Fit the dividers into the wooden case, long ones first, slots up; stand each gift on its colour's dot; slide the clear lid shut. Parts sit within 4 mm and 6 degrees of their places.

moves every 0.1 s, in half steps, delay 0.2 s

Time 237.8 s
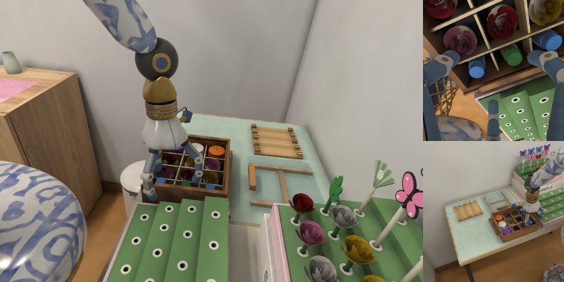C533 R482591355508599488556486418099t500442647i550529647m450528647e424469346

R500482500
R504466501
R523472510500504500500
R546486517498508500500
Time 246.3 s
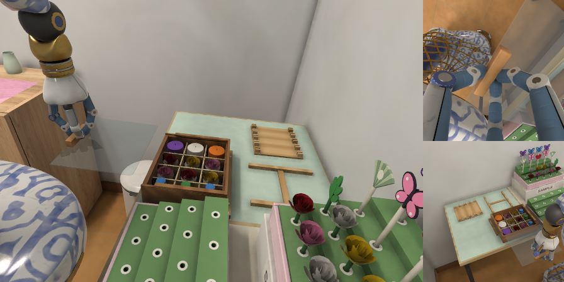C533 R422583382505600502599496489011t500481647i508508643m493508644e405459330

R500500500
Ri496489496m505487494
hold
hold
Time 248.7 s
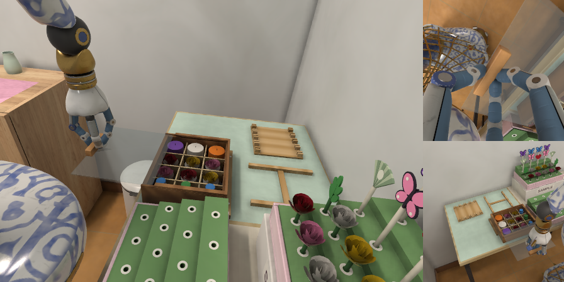C533 R435588381504600501599496489011t500481647i508508644m493508644e410462336

R542500492
R552500494
R560500493
R564500494500500498500
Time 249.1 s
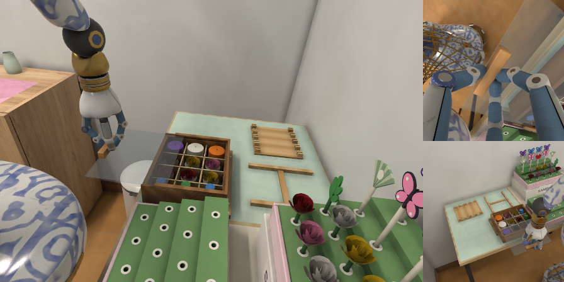C533 R444588380504600501599496489011t500481647i508508644m493508644e412463337

R564500494
R564500494
R564500494i499490497m502488496
R564500494
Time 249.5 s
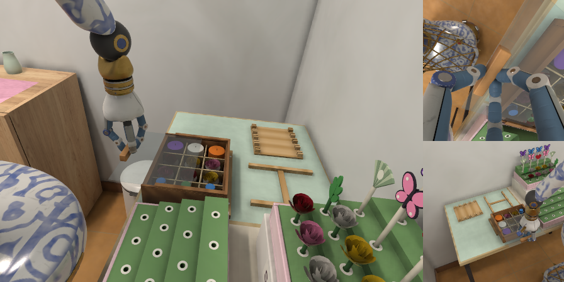C533 R457589379505600501599495489011t500481647i508508644m493507644e418464339

R558500493
R548498493
R527498496
hold
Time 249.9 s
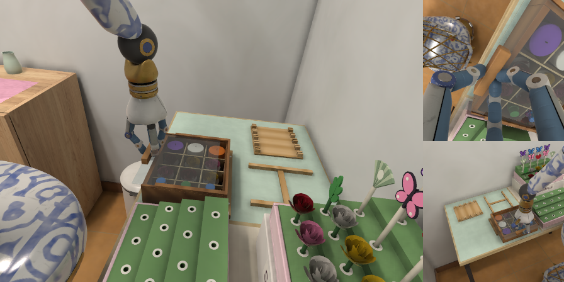C533 R470589378505600501599495489011t500481647i509507644m492507644e425466341

R500498500
hold
hold
R504500501
R506500499
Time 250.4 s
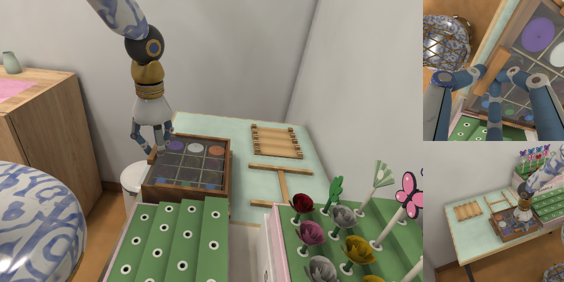C533 R472589377505600501599495489011t500481647i509507644m492507644e427467341

R508498499
R506498499
hold
hold
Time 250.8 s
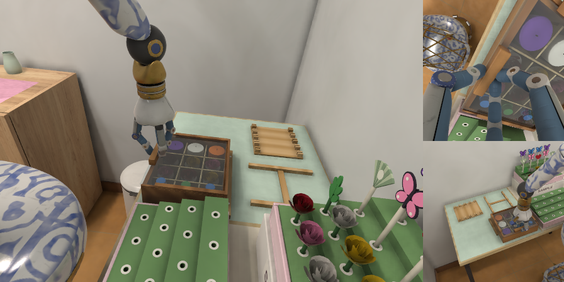C533 R473589377505600501599495489011t500481647i509507644m492507644e427467341

hold
R500500500t500508497i499496499m502495498
Rt500499500i499500500m501500500
Ri501500500m499500500
Rt500499500i502500500m498500500
Rt500499500i503501500m497500500
Rt500498500i504501500m497501500
Rt500494499i510503501m489504501
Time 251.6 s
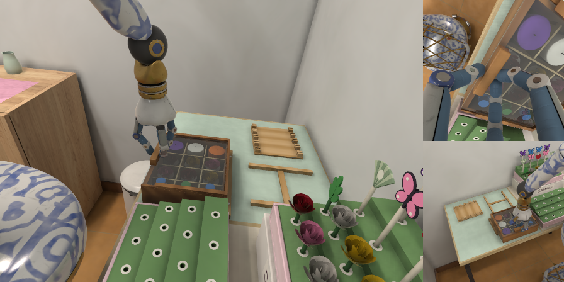C533 R473589377505600501599495489015t500478648i509509644m492509645e428467342

Rt500495499i510503502m486505501
Rt500499499m490503501
Rm495501501
R500490498i502501501
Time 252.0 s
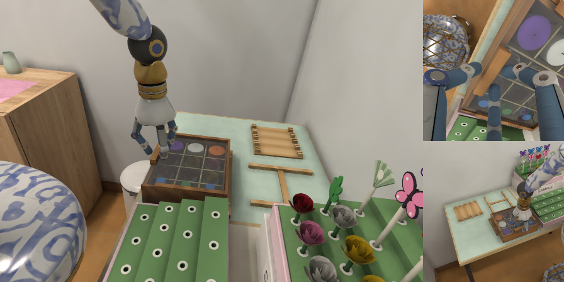C533 R473589377505600501599495489031t500473647i518511645m481512645e428467342

R500472498
R498456500
R494446501i501500500
R485438504t500494500i506503500m495503500
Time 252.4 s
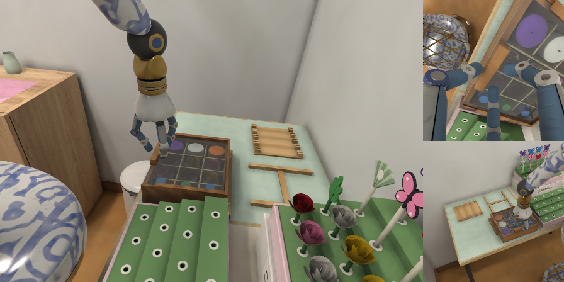C533 R473585377505600501599495489034t500475646i521512646m478513646e427466340

R475428504t500488500i511506500m490506500
R473428504t500488500i511506500m490506500
R479442503
R488466500
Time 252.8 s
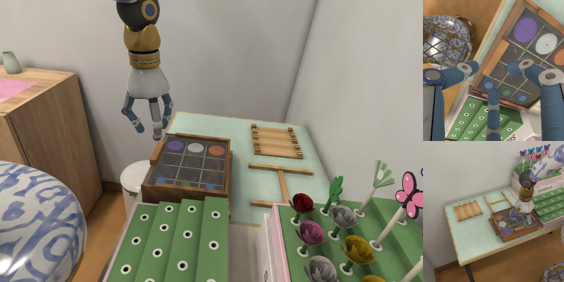C533 R470571378505600501599495489049t500467647i528516647m472516646e422461332

R494486499
hold
hold
hold
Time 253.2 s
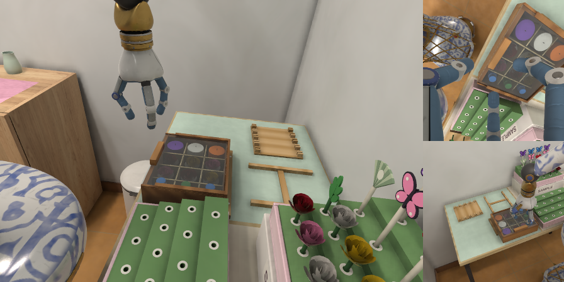C533 R467565378505600501599495489060t500462646i533519647m468519646e419458326

hold
hold
hold
hold
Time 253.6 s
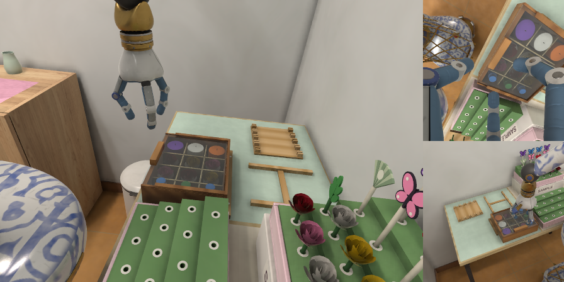C533 R467565378505600501599495489060t500462646i533519647m468519646e419458326

hold
hold
hold
hold
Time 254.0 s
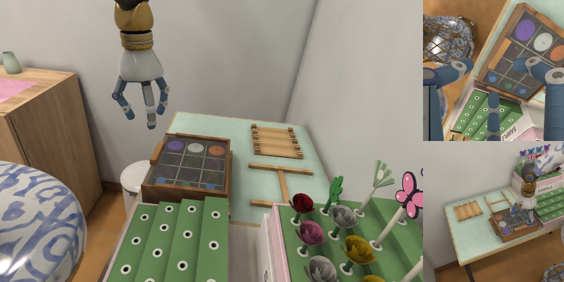C533 R467565378505600501599495489060t500462646i533519647m468519646e419458326

done
